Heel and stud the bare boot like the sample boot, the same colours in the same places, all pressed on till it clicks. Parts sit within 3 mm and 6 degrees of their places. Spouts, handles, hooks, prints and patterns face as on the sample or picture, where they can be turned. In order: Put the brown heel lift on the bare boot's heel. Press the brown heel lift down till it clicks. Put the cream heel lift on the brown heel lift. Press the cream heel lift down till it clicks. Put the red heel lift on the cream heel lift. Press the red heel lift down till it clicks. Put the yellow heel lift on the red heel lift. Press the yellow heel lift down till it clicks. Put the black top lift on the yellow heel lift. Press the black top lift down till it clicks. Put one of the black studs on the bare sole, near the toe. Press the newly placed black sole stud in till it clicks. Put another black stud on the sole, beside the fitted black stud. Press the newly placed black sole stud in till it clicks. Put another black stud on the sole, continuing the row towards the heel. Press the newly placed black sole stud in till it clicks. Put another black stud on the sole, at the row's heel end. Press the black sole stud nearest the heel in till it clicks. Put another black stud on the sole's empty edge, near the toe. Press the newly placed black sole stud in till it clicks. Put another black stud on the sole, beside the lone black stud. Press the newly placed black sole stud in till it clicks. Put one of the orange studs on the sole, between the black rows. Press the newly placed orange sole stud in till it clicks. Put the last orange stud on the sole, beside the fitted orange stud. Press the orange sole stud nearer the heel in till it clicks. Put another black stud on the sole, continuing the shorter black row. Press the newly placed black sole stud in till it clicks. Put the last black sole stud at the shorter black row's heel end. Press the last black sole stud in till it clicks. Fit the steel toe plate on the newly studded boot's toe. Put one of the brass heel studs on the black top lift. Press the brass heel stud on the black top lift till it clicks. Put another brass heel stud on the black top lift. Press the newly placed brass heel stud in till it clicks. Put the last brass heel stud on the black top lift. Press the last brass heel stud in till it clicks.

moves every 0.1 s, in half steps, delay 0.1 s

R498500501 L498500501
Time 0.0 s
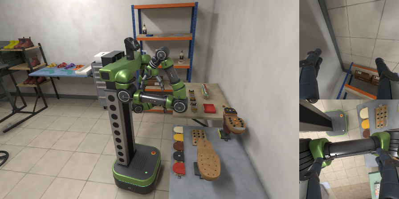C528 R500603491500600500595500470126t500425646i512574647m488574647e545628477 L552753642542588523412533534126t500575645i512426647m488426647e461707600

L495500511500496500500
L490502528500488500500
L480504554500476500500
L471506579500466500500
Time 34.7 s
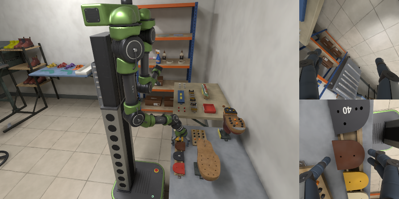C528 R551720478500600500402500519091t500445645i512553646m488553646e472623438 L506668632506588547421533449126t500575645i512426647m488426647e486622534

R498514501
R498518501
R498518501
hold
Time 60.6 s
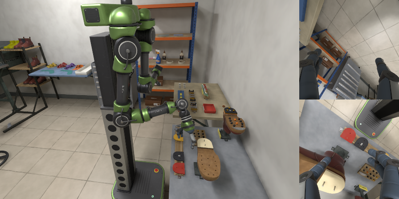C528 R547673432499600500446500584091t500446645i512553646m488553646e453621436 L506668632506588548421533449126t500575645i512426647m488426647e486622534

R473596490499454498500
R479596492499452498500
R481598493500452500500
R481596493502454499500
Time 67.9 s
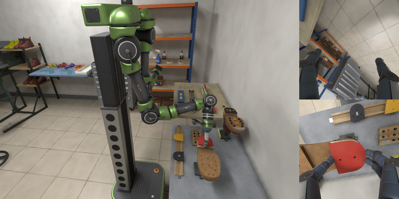C528 R576665429501600500527500596072t500456645i512545646m488545646e495621440 L506668632506588548421533449126t500575645i512426647m488426647e486622534

R497508499501500502500
R497510499
R497510499501500502500
R497512499
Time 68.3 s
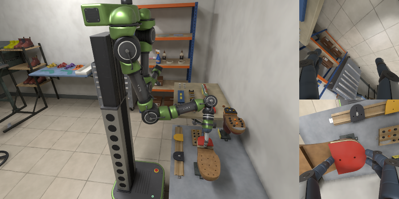C528 R576666429501600500527500596072t500456645i512545646m488545646e495621440 L506668632506588548421533449126t500575645i512426647m488426647e486622534

hold
hold
hold
hold
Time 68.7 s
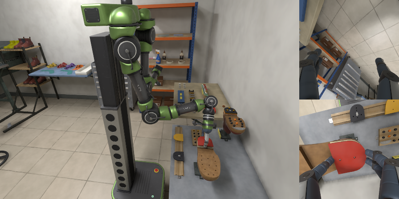C528 R576666429500600501527499596072t500456645i512545646m488545646e495621440 L506668632506588547421533449126t500575645i512426647m488426647e486622534

hold
R496510500
R496516500
R496522500
R496524500
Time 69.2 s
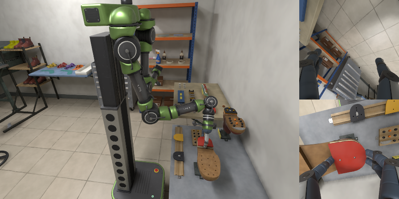C528 R576667429501600501527499596072t500456645i512545646m488545646e495621440 L506668632506588548421533449126t500575645i512426647m488426647e486622534

hold
Rt500526496i500478498m500478498
R496504500t500509500i500492500m500492500
R496498500t500499500i500501500m500501500
R496496500t500498500i500502500m500502500
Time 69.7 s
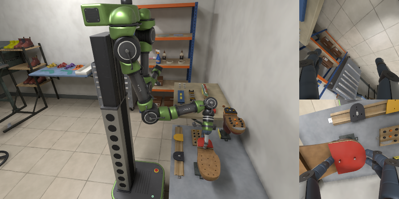C528 R576668429501600501527499596074t500455645i512545646m488546646e495621440 L506668632506588547421533449126t500575645i512426647m488426647e486622534

R497494499t500497500i500503500m500503500
R497490499t500497500i500504500m500504500
R497484499499500498500t500491500i500508500m500509500
R496470500497500493500t500493500i500506500m500506500
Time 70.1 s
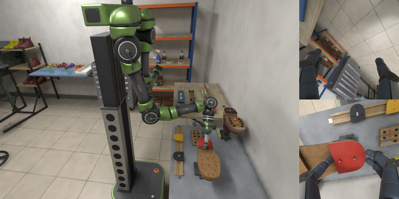C528 R576668429500600500527500596081t500451645i512549646m488549646e495621440 L506668632506588548421533449126t500575645i512426647m488426647e486622534

R495462503497498488500m500503500
R496466515498490492500i500501500
R498480529500480500500
R502492541501474506500
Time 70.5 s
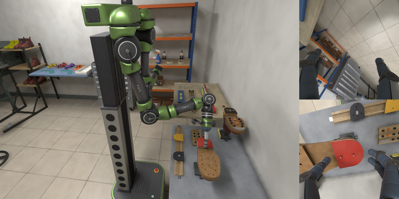C528 R576662430505600499524500597092t500445645i512554646m488554646e493621441 L506668632506588548421533449126t500575645i512426647m488426647e486622534

R503496547502472508500
R501500553501472506500
R497502555500474504500
R497504541501482502500
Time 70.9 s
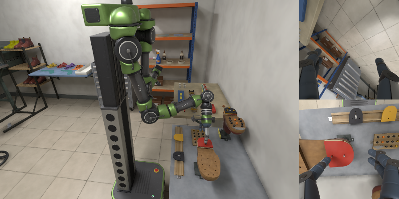C528 R577662438501600500508500600092t500445645i512554646m488554646e494621442 L506668632506588548421533449126t500575645i512426647m488426647e486622534

R496508524
R497516508
R498524501
R499530498
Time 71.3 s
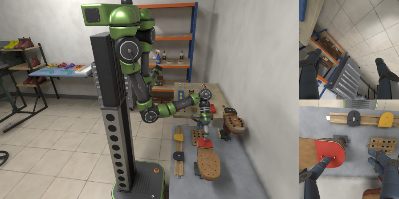C528 R576664443500600500502500600092t500445645i512554646m488554646e493621443 L506668632506588547421533449126t500575645i512426647m488426647e486622534

R497532499
R497530499
R497534499t500500501
R496532497
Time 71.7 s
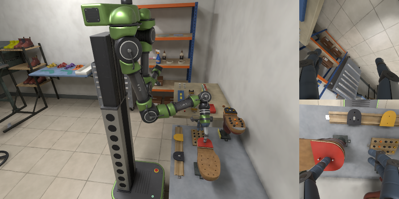C528 R577667443501600498503502600093t500444644i512554646m488554646e493621443 L506668632506588547421533449126t500575645i512426647m488426647e486622534

Rt500502502
Rt500504502
R497528493t500504503
Rt500505503
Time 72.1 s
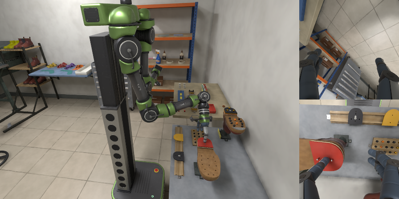C528 R577667443501600495503505600094t500443644i512554646m488554646e494621444 L505669633507588547421533449126t500575645i512426647m488426647e486622534

Rt500505503
R497516493
R497496493t500506502
R497480493t500506502
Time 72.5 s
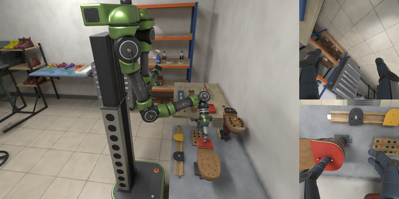C528 R577667443501600494503506600093t500444646i512554646m488554646e494621444 L505669632507588547421533449126t500575645i512426647m488426647e486622534

R497466495
R494460505509498500500
R489462519504494500500t500498499
R479474541502482499500t500497498
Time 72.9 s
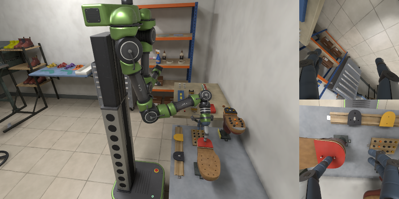C528 R577662443500600500502500600088t500449647i512554646m488554646e493621443 L506668632506588548420533449126t500575645i512426647m488426647e486622534

R471486565500470500500
R463506582500460500500t500498499
R462526589500454500500
R461544587502450499500
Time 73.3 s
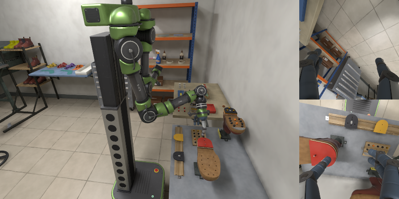C528 R573660452500600499488501599091t500446645i512554646m488554646e490622444 L506668632506588547421533449126t500575645i512426647m488426647e486622534

R463558582502450499500
R463566577502450499500
R466572574502450499500
R467576571500450500500
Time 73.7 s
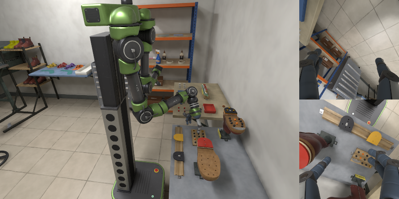C528 R567670467500600499457501591091t500446645i512554646m488554646e482623444 L506668632506588547421533449126t500575645i512426647m488426647e486622534

R471578569500450500500
R470580567500450500500
R470580567503450501500
R470580567503450501500
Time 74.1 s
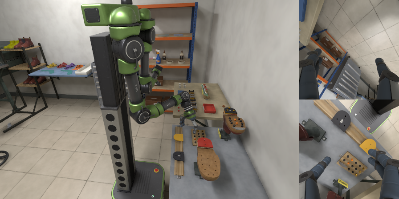C528 R562683479500600499433501575091t500446645i512554646m488554646e479623443 L506668632506588547421533449126t500575645i512426647m488426647e486622534

R470580567502450499500
R470580567502450499500
R470580567502450499500
R471580565502452499500
